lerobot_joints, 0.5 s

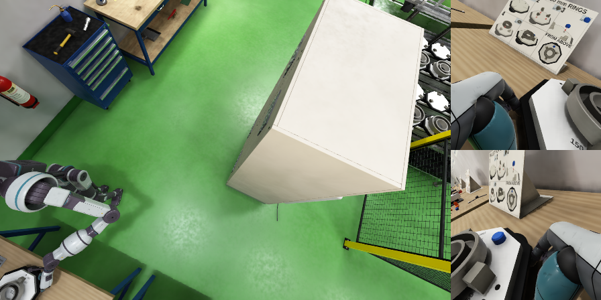R joints 65 27 -48 61 100 -60 -3, 816 -60 28, -41 65 -65, 88 47 -8, 44, tips 10 15 152, 20 104 154, 8 54 93. L joints 22 40 -24 117 12 -51 99, 672 182 28, 41 -65 -64, -80 -59 8, 44, tips 9 -15 151, 20 -105 154, 8 -54 93. Torso joints 521. Base. Camera -66 1222 1769, -32 3 -95, -21 97 11
{"right_j1.pos": 65.4, "right_j2.pos": 26.7, "right_j3.pos": -47.8, "right_j4.pos": 60.7, "right_j5.pos": 100.2, "right_j6.pos": -59.8, "right_j7.pos": -3.5, "right_grip.pos": 37, "right_thumb_x.pos": 10.0, "right_thumb_y.pos": 15.0, "right_thumb_z.pos": 151.8, "right_index_x.pos": 20.2, "right_index_y.pos": 103.6, "right_index_z.pos": 154.3, "right_middle_x.pos": 8.5, "right_middle_y.pos": 54.3, "right_middle_z.pos": 93.2, "left_j1.pos": 22.0, "left_j2.pos": 39.6, "left_j3.pos": -24.4, "left_j4.pos": 117.2, "left_j5.pos": 12.3, "left_j6.pos": -50.6, "left_j7.pos": 98.7, "left_grip.pos": 37, "left_thumb_x.pos": 9.3, "left_thumb_y.pos": -15.0, "left_thumb_z.pos": 151.5, "left_index_x.pos": 20.0, "left_index_y.pos": -104.6, "left_index_z.pos": 154.4, "left_middle_x.pos": 8.4, "left_middle_y.pos": -54.4, "left_middle_z.pos": 92.6, "t1.pos": 521.4, "forward.pos": 0.0, "left.pos": 0.0, "turn_left.pos": 0.0}

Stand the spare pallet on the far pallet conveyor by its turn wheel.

{"right_j1.pos": 65.3, "right_j2.pos": 28.0, "right_j3.pos": -48.1, "right_j4.pos": 65.8, "right_j5.pos": 99.1, "right_j6.pos": -59.2, "right_j7.pos": 1.0, "right_grip.pos": 37, "right_thumb_x.pos": 31.3, "right_thumb_y.pos": 13.1, "right_thumb_z.pos": 153.7, "right_index_x.pos": 23.1, "right_index_y.pos": 100.6, "right_index_z.pos": 155.2, "right_middle_x.pos": 7.7, "right_middle_y.pos": 54.3, "right_middle_z.pos": 92.8, "left_j1.pos": 23.6, "left_j2.pos": 39.2, "left_j3.pos": -24.3, "left_j4.pos": 119.8, "left_j5.pos": 13.1, "left_j6.pos": -54.5, "left_j7.pos": 98.6, "left_grip.pos": 36, "left_thumb_x.pos": 33.5, "left_thumb_y.pos": -14.1, "left_thumb_z.pos": 153.7, "left_index_x.pos": 23.1, "left_index_y.pos": -99.4, "left_index_z.pos": 155.0, "left_middle_x.pos": 8.4, "left_middle_y.pos": -54.4, "left_middle_z.pos": 93.3, "t1.pos": 524.2, "forward.pos": 0.0, "left.pos": 0.0, "turn_left.pos": 0.0}
